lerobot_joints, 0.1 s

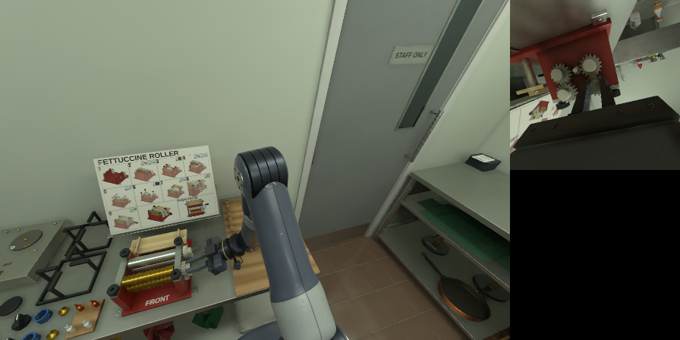R joints -10 51 113 93 68 17, 384 266 110, 0 94 -34, -100 -1 -1, 20. Torso joints 568. Base. Camera 26 132 749, 78 -20 -59, -25 -97 0
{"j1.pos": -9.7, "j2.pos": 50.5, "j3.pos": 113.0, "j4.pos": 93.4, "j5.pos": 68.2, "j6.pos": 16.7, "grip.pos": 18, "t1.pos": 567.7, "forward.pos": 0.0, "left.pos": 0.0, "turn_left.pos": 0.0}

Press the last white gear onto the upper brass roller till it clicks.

{"j1.pos": -9.8, "j2.pos": 50.6, "j3.pos": 113.1, "j4.pos": 93.4, "j5.pos": 68.1, "j6.pos": 16.6, "grip.pos": 32, "t1.pos": 567.6, "forward.pos": 0.0, "left.pos": -0.1, "turn_left.pos": 0.0}
